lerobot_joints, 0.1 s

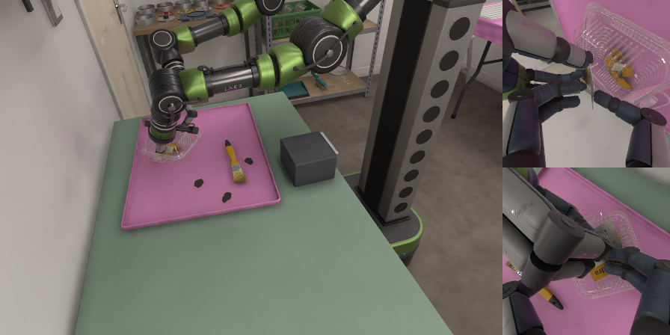R joints -16 49 35 56 -84 49, 721 101 927, 30 43 -85, 65 -75 -14, 46, tips 0 -32 129, 12 31 130, -12 30 130. L joints 3 42 47 20 -73 -108, 747 99 939, 8 -84 -53, 38 52 -76, 16, tips 0 17 129, 12 -16 131, -12 -15 130. Torso joints 660. Base. Camera 663 900 1411, -14 -75 -64, -97 25 -7
{"right_j1.pos": -15.6, "right_j2.pos": 48.7, "right_j3.pos": 34.9, "right_j4.pos": 56.3, "right_j5.pos": -84.1, "right_j6.pos": 48.8, "right_grip.pos": 37, "right_thumb_x.pos": 0.0, "right_thumb_y.pos": -32.4, "right_thumb_z.pos": 129.3, "right_index_x.pos": 11.5, "right_index_y.pos": 31.3, "right_index_z.pos": 130.4, "right_middle_x.pos": -11.5, "right_middle_y.pos": 30.5, "right_middle_z.pos": 130.2, "left_j1.pos": 2.8, "left_j2.pos": 42.4, "left_j3.pos": 47.4, "left_j4.pos": 19.9, "left_j5.pos": -73.0, "left_j6.pos": -107.7, "left_grip.pos": 12, "left_thumb_x.pos": 0.0, "left_thumb_y.pos": 17.4, "left_thumb_z.pos": 129.1, "left_index_x.pos": 11.5, "left_index_y.pos": -15.5, "left_index_z.pos": 130.8, "left_middle_x.pos": -11.5, "left_middle_y.pos": -14.9, "left_middle_z.pos": 130.2, "t1.pos": 660.4, "forward.pos": 0.0, "left.pos": 0.0, "turn_left.pos": 0.0}

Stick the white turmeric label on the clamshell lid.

{"right_j1.pos": -15.5, "right_j2.pos": 49.5, "right_j3.pos": 32.0, "right_j4.pos": 57.1, "right_j5.pos": -83.4, "right_j6.pos": 47.2, "right_grip.pos": 41, "right_thumb_x.pos": 0.0, "right_thumb_y.pos": -33.0, "right_thumb_z.pos": 129.3, "right_index_x.pos": 11.5, "right_index_y.pos": 31.2, "right_index_z.pos": 130.4, "right_middle_x.pos": -11.5, "right_middle_y.pos": 41.2, "right_middle_z.pos": 135.2, "left_j1.pos": 3.3, "left_j2.pos": 43.8, "left_j3.pos": 44.0, "left_j4.pos": 20.9, "left_j5.pos": -71.7, "left_j6.pos": -108.9, "left_grip.pos": 16, "left_thumb_x.pos": 0.0, "left_thumb_y.pos": 22.3, "left_thumb_z.pos": 131.0, "left_index_x.pos": 11.5, "left_index_y.pos": -15.7, "left_index_z.pos": 130.7, "left_middle_x.pos": -11.5, "left_middle_y.pos": -15.9, "left_middle_z.pos": 130.3, "t1.pos": 659.7, "forward.pos": 0.2, "left.pos": 0.1, "turn_left.pos": 0.0}
